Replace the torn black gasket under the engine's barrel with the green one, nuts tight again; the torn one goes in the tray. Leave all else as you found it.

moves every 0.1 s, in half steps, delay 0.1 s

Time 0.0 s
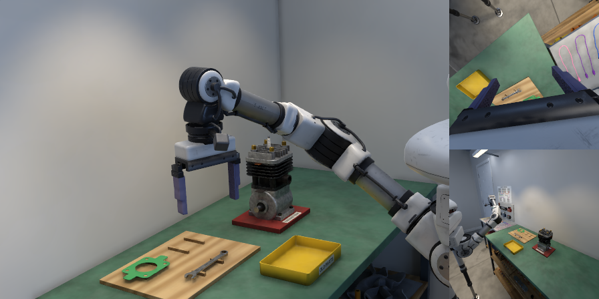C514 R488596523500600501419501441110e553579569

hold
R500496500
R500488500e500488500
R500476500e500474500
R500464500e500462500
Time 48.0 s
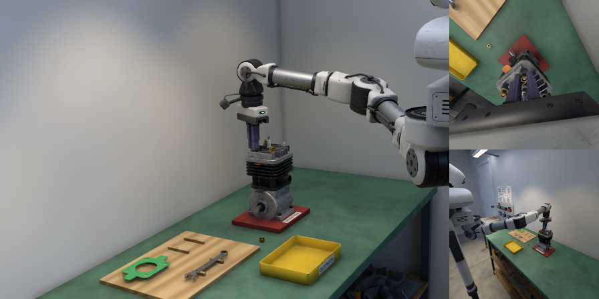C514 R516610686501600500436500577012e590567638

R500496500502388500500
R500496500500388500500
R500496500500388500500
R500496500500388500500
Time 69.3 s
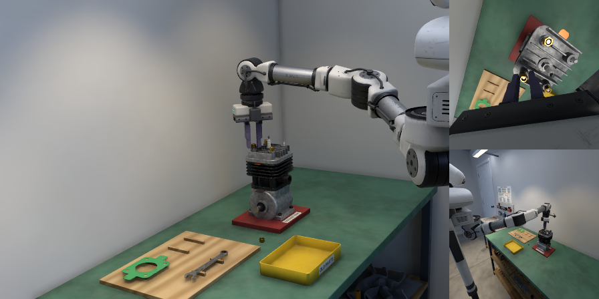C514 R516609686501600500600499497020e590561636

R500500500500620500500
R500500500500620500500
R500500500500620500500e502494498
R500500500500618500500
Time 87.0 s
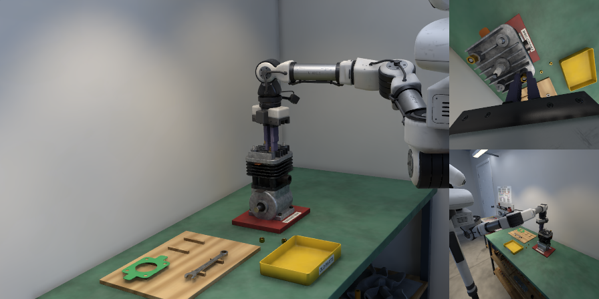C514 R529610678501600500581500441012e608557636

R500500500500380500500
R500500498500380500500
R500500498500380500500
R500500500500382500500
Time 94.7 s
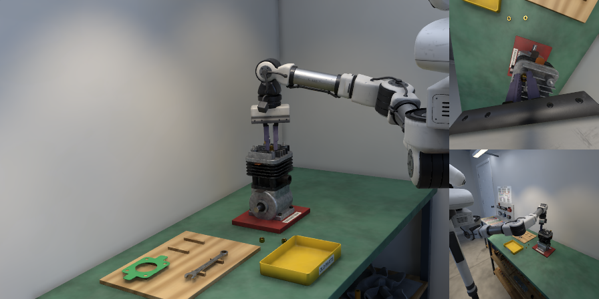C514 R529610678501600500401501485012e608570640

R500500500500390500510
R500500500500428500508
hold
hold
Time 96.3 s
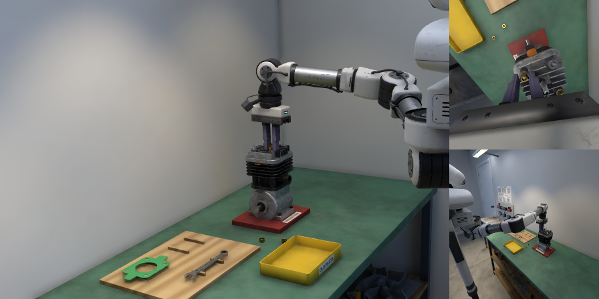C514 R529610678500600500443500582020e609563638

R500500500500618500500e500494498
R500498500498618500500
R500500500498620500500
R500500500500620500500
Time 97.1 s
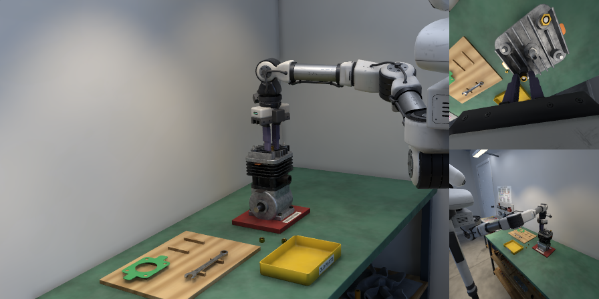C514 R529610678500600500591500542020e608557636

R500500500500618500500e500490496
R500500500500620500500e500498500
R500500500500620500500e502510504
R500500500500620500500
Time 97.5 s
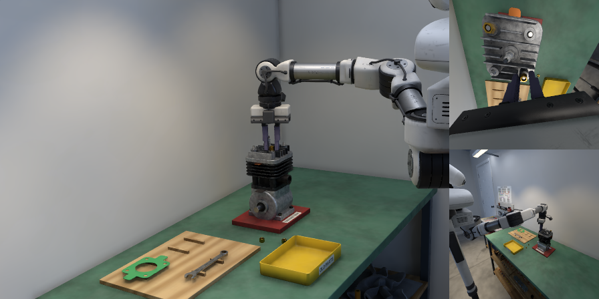C514 R529609678500600501591500458020e608556636

R500502500498620500500e500496498
R500500500498620500500e500504502
R500500500500612500480e500508504
R500500500500570500500
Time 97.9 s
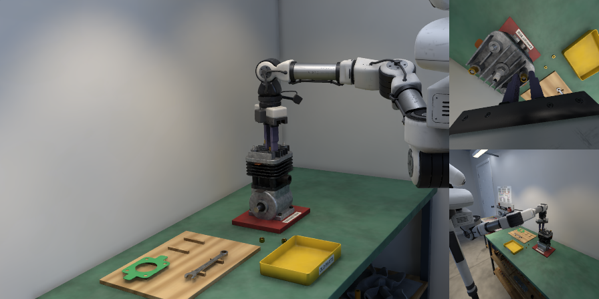C514 R529610678500600500528500404020e608557636

R500500500500526500500
hold
R500500500
hold
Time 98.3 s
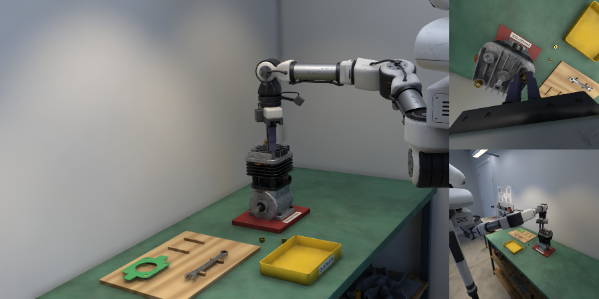C514 R529610678500600500516500401012e608556636

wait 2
R500500500500452500500
R500500500500404500500
R500500500500382500500
R500498498500380500500
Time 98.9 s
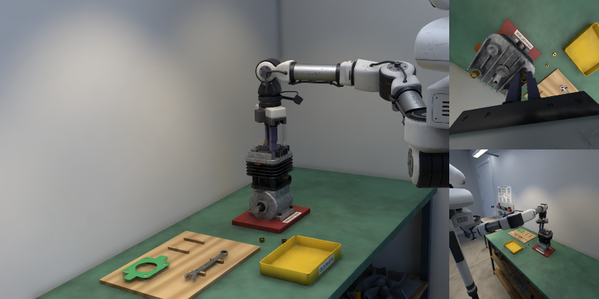C514 R529610678501600500557500418012e609559637

R500498498500380500500
R500498498500380500500
R500498498500380500500
R500498498500382500500
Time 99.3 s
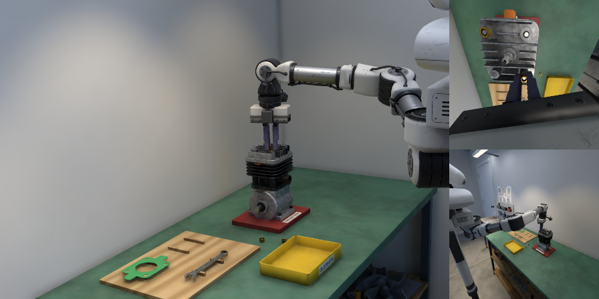C514 R529610678501600500600499492012e608562638

R500498498500382500500
R500498498500380500500
R502498498500380500500
R502498498500380500500
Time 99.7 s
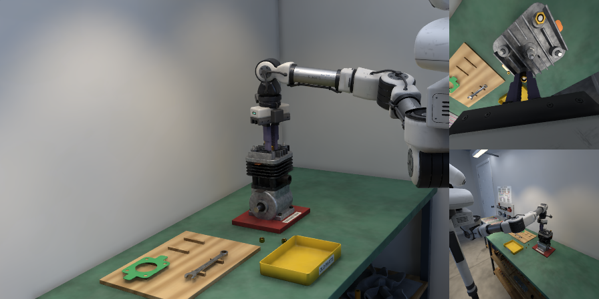C514 R529610678501600500571499571012e608565639

R502498500500380500500
R502498500500380500500
R502498500500380500500
R502498500500380500500
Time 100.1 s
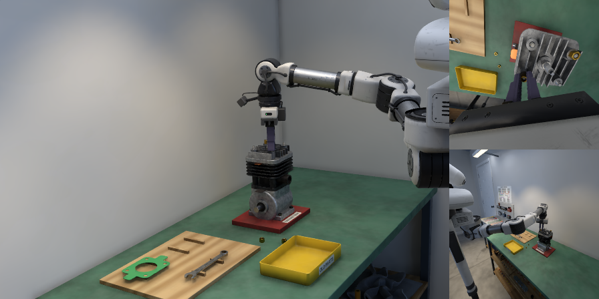C514 R529610678501600500491500600012e608568640

R502498500500382502500
R502498500500382500500
R502498500502380500500
R502498500502380500500
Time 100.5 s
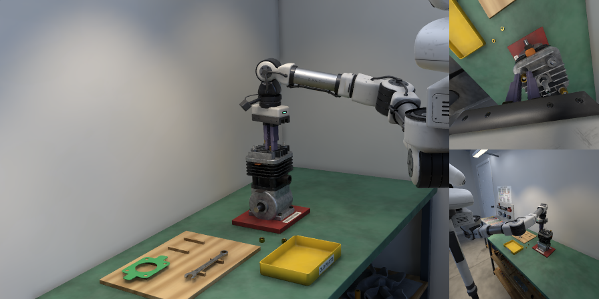C514 R529610678501600500418501557012e608570640

R500498500500380500500e504490496
R500498500500380500500
R500498500500382500500
R500498500500390500510
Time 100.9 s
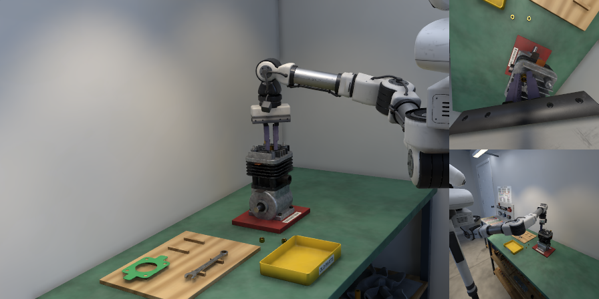C514 R529610678500600500403500474012e608569640

R500498500502428500508
hold
R500498500500496500500
hold
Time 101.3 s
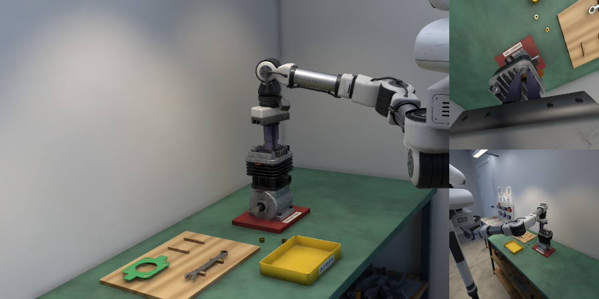C514 R529609678501600500423501437022e608570640

hold
R500502500500508500500
R500502500500548500500
R500500500500592500500
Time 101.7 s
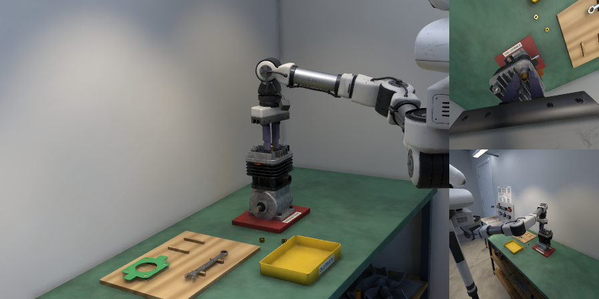C514 R529609678501600500419501441020e608570640

R500500500500614500500
R500500500500620500500
R502500500500620500500
R500500500500620502500
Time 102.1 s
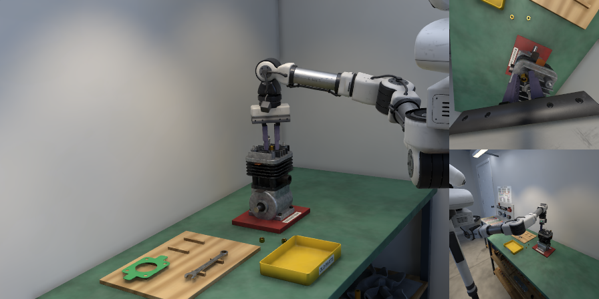C514 R529609678501600500402501519020e608567640

R500500500500620502500
R500500500498620500500
R500500500498620500500
R500500500500618500500
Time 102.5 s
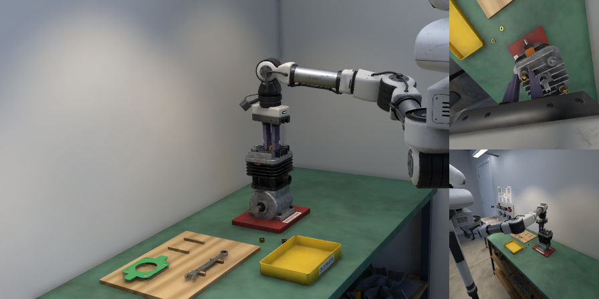C514 R529609678500600500452500588020e609565639

R500500500500618500500
R500498500500620500500
R500500500500620500500
R500500500500620500500
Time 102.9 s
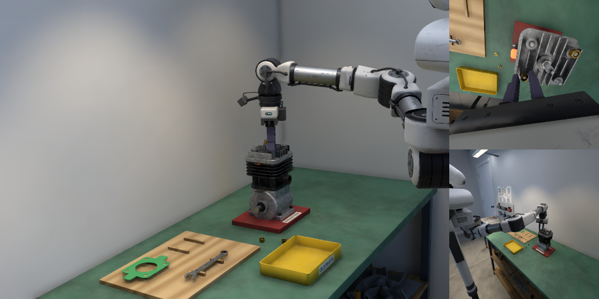C514 R529609678501600500536500593020e609561638

R500500500500620500500
R500500500500620500500
R500500500500618500500
R500500500500618500500
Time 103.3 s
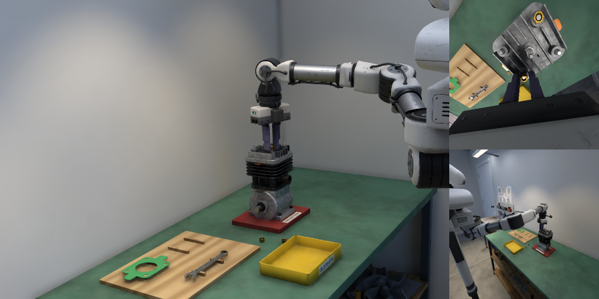C514 R529609678501600500595499532020e608558637

R500500500500620500500e500488496
R500500500500620502500e502502502
R500500500500620500500
R500500500498620500500e500502500
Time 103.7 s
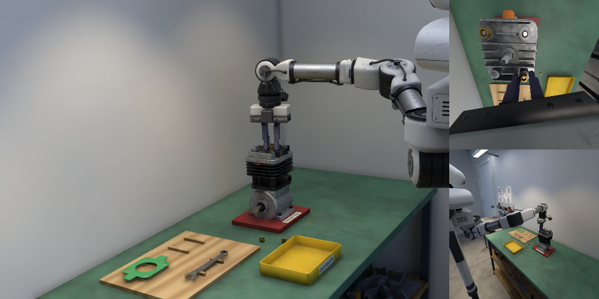C514 R529610678500600500586500448020e608556636

R500498498500620500500e500504502
R502502500500612500480
R500500500500570500500
R500500500500526500500
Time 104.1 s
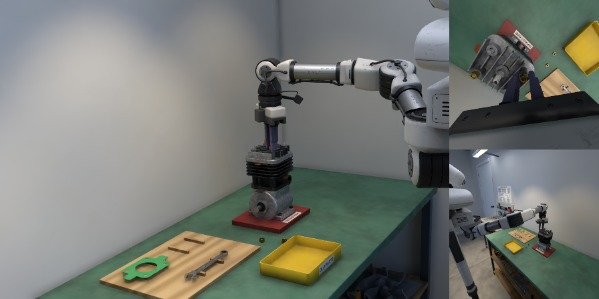C514 R529609678501600501521500402020e608556636

hold
hold
hold
hold
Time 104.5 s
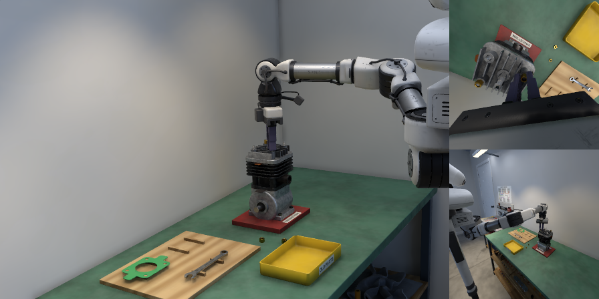C514 R529609678501600501516501401012e608555636

hold
R500500500498452500500
R500500500500402500500
R500498498500380500500
R500498498500380500500
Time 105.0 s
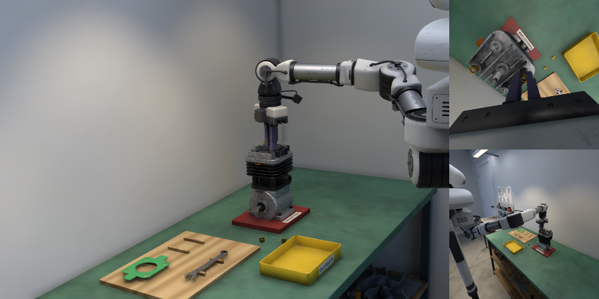C514 R529609678501600500567500425012e609558637

R500498498500380500500
R500498498500380500500
R500498498500380500500
R500498498500378500500
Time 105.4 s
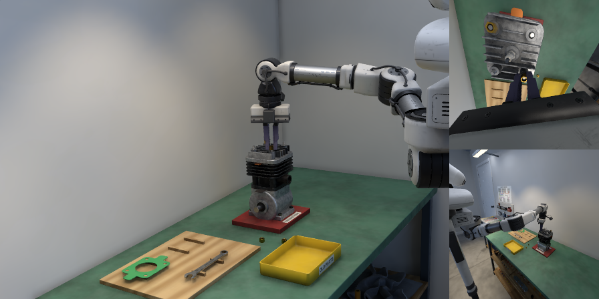C514 R529609678500600500600500503012e609562638

R500498498500378500500
R502496498500380500500
R502496498500380500500
R502496498502378500500
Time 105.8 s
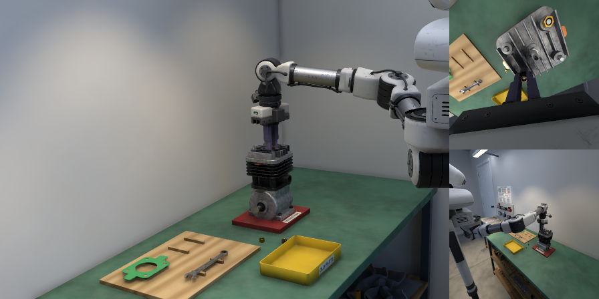C514 R529609678501600500561500579012e608565639

R502496498502378500500
R502496500500380500500
R502496500500380500500
R502496500500380500500
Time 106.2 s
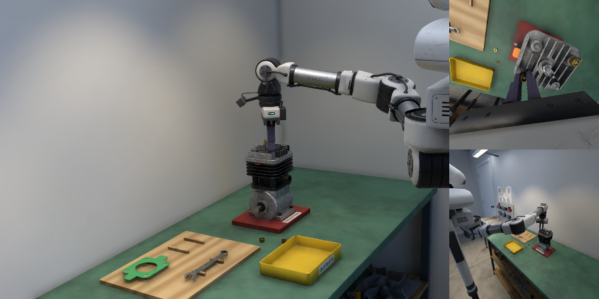C514 R529609678500600500477500597012e608568640

R502496500500380500500
R502494500500380500500
R502494500502378500500
R502494500502378500500
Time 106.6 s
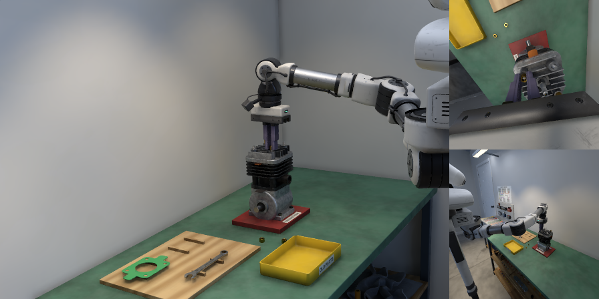C514 R529609678500600500410500544012e608570640

R500494500500380500500e500486496
R500494500500388500500
R500494500502428500500
R500502500500472500500
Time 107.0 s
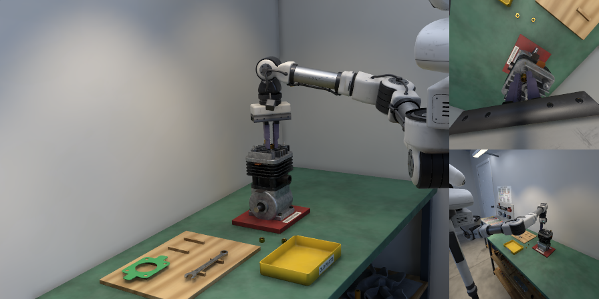C514 R529608678500600500404500472012e608568640

hold
hold
R502466498500518500500
R508438495500536500500
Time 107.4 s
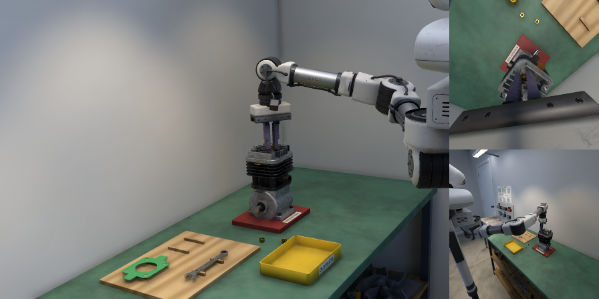C514 R529606678500600500403500475012e608567639

R542446474500550500500
R580474453500558500500
R605492441500562500500
R609500439498564500500
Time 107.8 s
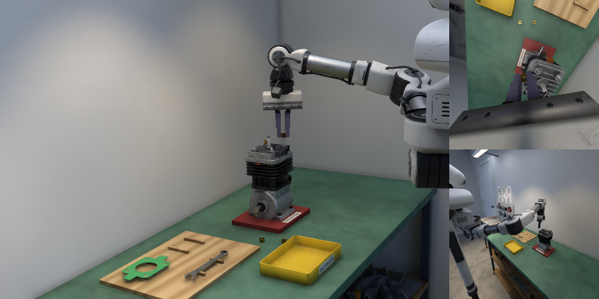C514 R543599670500600501401500515012e624562636

R601512439498564500500
R590526446498564500500
R571550458496564500500
R552572470496564500500
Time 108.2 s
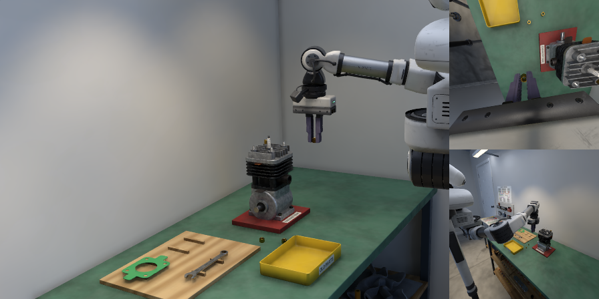C514 R562604659500600501418499558012e645562629

R529598484498564498500
R513614493500564498500
R504624498500564500500
R502626500500564502500
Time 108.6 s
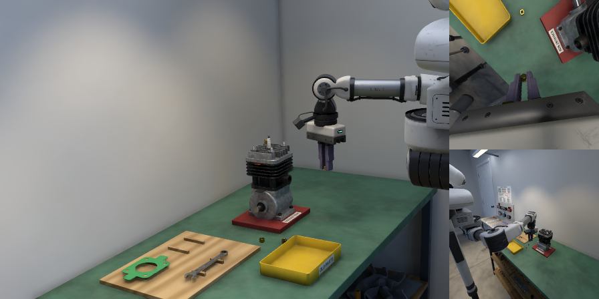C514 R566627656501600500454500589012e651569628

R500626500500564500500
R500626500500564500500
R500626500500564500500
R500620500500560500500
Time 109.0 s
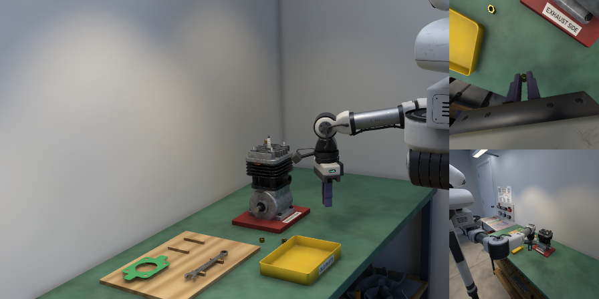C514 R566654656501600500499500600012e650580630

R500592500502542500500
R500560500502524500500
R500530500
R500514502
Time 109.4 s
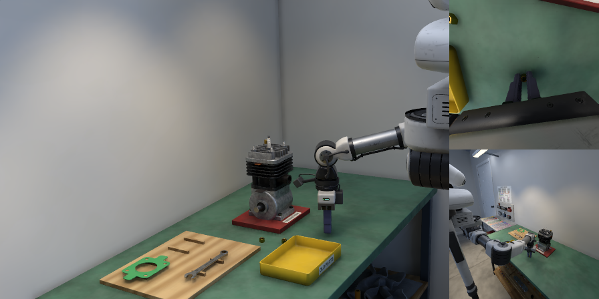C514 R566669656501600500520500598012e649587632

hold
hold
R500504500500500500510
hold
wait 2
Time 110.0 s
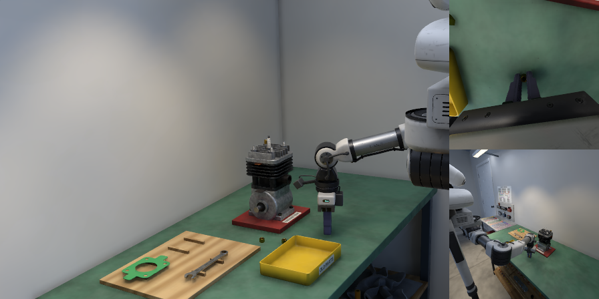C514 R566669656500600500520499598012e649587632

hold
hold
R500494500500504500500
R500478500500512500500
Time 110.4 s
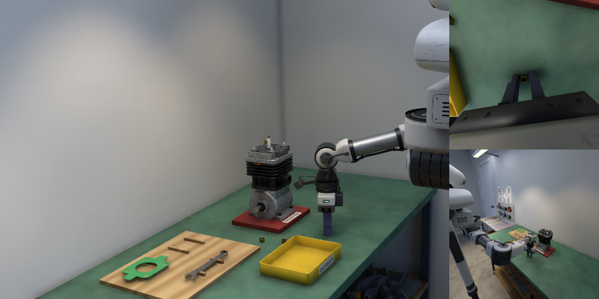C514 R566669656501600500521500598022e649587632

R500446500500526500500
R500412500500542500500
R500388500500556500500
R500378500500562500500
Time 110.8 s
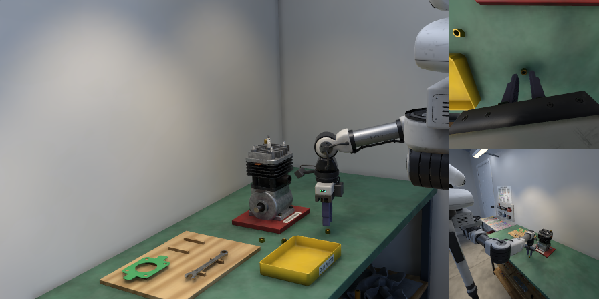C514 R566656656500600501543499590022e650578630

R500374500498566500500
R500372500498566500500
R500372500500566500500e496432482
R500372500500566500500
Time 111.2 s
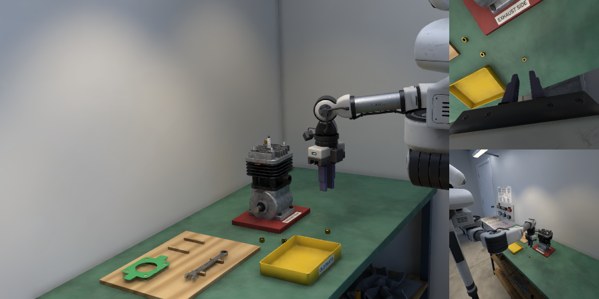C514 R566628656500600500580500560022e651563627

R495380506500566500500e485454491
R485394515498564500500e474468502
R471418533498564500504e455468510
R454440552500566500500e438480521
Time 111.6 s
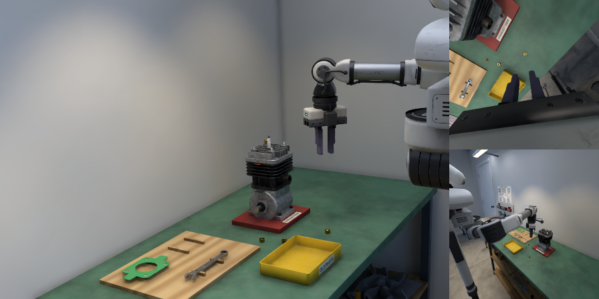C514 R564604658500600500599500516022e646554626

R439462567500566500500e419500535
R427482582500566500500e403504538
R420496593500564500500e389502536
R416500599500564500500
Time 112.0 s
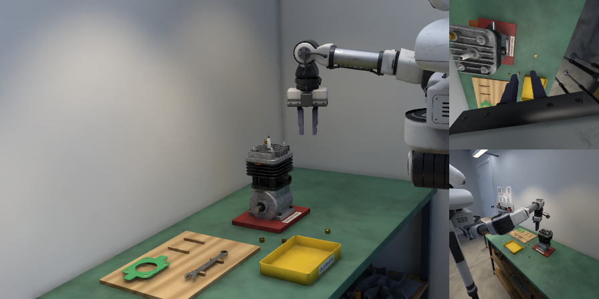C514 R550597674500600500595500468026e626554633

R418502597502564500500
R422504593502562500500
R427508584502556500500
R440522569502552500500
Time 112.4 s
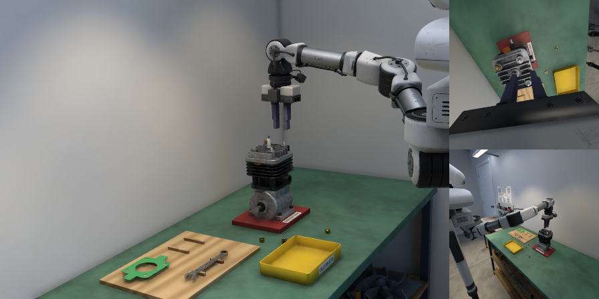C514 R534597693500600499571499429026e597557636

R456530552502544500500
R478522530502524500500
R493508513
hold
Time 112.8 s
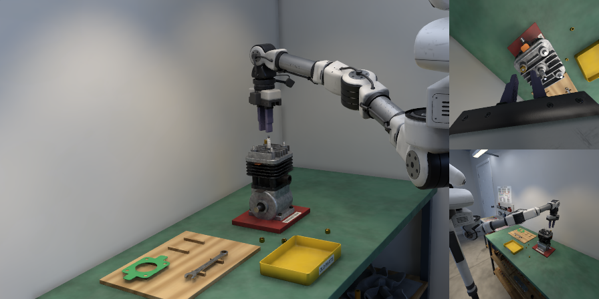C514 R526601702500600499551499414026e582561634

R500502500502500500500
hold
hold
R502516500500504500497
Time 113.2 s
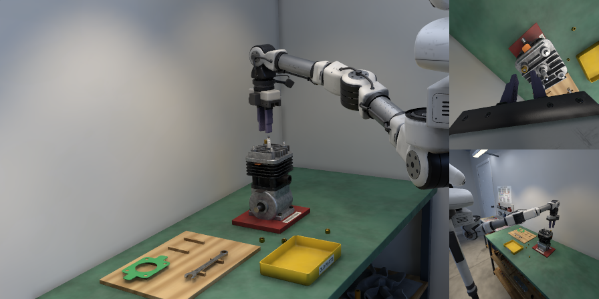C514 R526601702500600500551500414026e583561635

R502532500500510500497
R502540500
R502536500500504500500
R502526500500502500500
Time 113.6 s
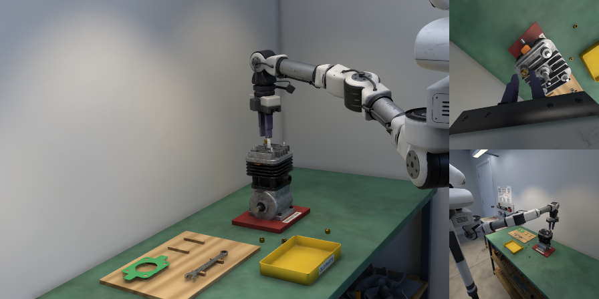C514 R526608702500600500547500412023e587564636

R500516500
hold
hold
R500500500500500500477
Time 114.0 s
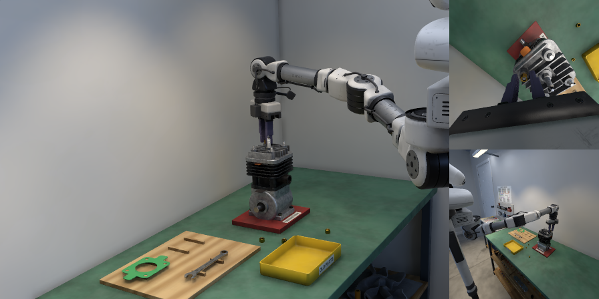C514 R526610702500600500546500411023e587565637

hold
hold
hold
hold
hold
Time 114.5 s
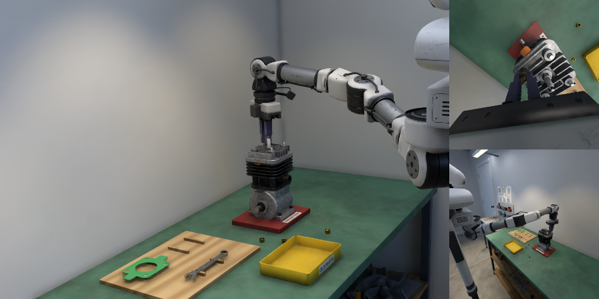C514 R526611702500600500546500411012e587565637

R500500500500498500500
R500500500500484500500
R500500500500470500500
R500500500500464500500
R500500500500464500500
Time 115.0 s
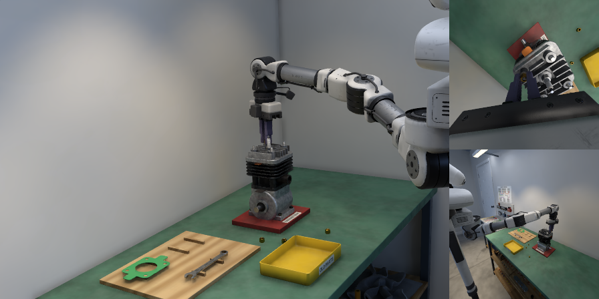C514 R526611702500600500558500418012e587565637

R500500500500476500500
hold
hold
R500500500500452500500
